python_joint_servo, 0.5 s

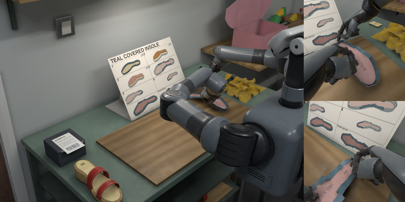R joints 63 72 -67 67 127 -58 -13, 647 -359 38, -26 41 -87, 94 33 -12, 0, tips 35 77 94, 30 110 121, 6 40 64, -13 38 59. L joints 88 8 -77 67 -118 49 -95, 502 -306 56, -16 -46 -87, -98 19 8, 0, tips 35 -78 94, 30 -111 120, 6 -40 65, -13 -38 59. Torso joints 571. Base. Camera -291 918 887, 61 -61 -50, -70 -71 1
right.servo_j([1.091, 1.250, -1.167, 1.164, 2.216, -1.006, -0.226])
right.gripper.move(0.000)
right.move_thumb(0.035, 0.077, 0.094)
right.move_index(0.030, 0.110, 0.121)
right.move_middle(0.006, 0.040, 0.064)
right.move_ring(-0.013, 0.038, 0.059)
left.servo_j([1.532, 0.143, -1.350, 1.169, -2.059, 0.862, -1.652])
left.gripper.move(0.000)
left.move_thumb(0.035, -0.078, 0.094)
left.move_index(0.030, -0.111, 0.120)
left.move_middle(0.006, -0.040, 0.065)
left.move_ring(-0.013, -0.038, 0.059)
torso.move(0.571)
base.move(0.000, 0.000, 0.000)

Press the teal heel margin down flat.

right.servo_j([1.048, 1.293, -1.157, 1.234, 2.220, -0.975, -0.224])
right.move_index(0.029, 0.110, 0.121)
left.servo_j([1.521, 0.127, -1.349, 1.132, -2.028, 0.870, -1.687])
left.move_index(0.029, -0.103, 0.123)
left.move_middle(0.006, -0.039, 0.065)
